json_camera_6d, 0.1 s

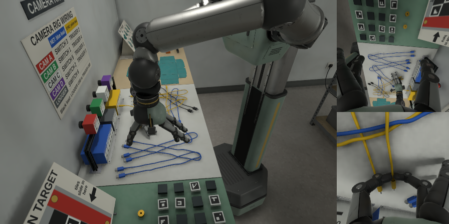R -155 85 1177, 3 85 53, 65 38 -66, 1, tips 0 -10 129, 23 102 129, 0 8 131, -23 102 129. L -47 87 631, 5 78 62, -100 7 -2, 126, tips 0 76 145, 23 -102 129, 0 -74 147, -23 -102 129. Base. Camera 791, -5 -78 -62
{"right": {"position": [-0.155, 0.085, 1.177], "rotation": [0.760, -0.366, 0.538, 0.649, 0.384, -0.657], "gripper": 0.001, "thumb": [0.000, -0.010, 0.129], "index": [0.023, 0.102, 0.129], "middle": [0.000, 0.008, 0.131], "ring": [-0.023, 0.102, 0.129]}, "left": {"position": [-0.047, 0.087, 0.631], "rotation": [0.061, 0.617, -0.785, -0.997, 0.073, -0.020], "gripper": 0.126, "thumb": [0.000, 0.076, 0.145], "index": [0.023, -0.102, 0.129], "middle": [0.000, -0.074, 0.147], "ring": [-0.023, -0.102, 0.129]}, "base": [0.000, 0.000, 0.000]}

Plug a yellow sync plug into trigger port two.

{"right": {"position": [-0.155, 0.086, 1.178], "rotation": [0.760, -0.366, 0.538, 0.649, 0.382, -0.658], "gripper": 0.000, "thumb": [0.000, -0.011, 0.128], "index": [0.023, 0.103, 0.130], "middle": [0.000, 0.007, 0.130], "ring": [-0.023, 0.102, 0.129]}, "left": {"position": [-0.047, 0.088, 0.631], "rotation": [0.061, 0.617, -0.785, -0.997, 0.073, -0.020], "gripper": 0.126, "thumb": [0.000, 0.076, 0.145], "index": [0.023, -0.102, 0.130], "middle": [0.000, -0.074, 0.147], "ring": [-0.023, -0.102, 0.130]}, "base": [0.000, 0.000, 0.000]}
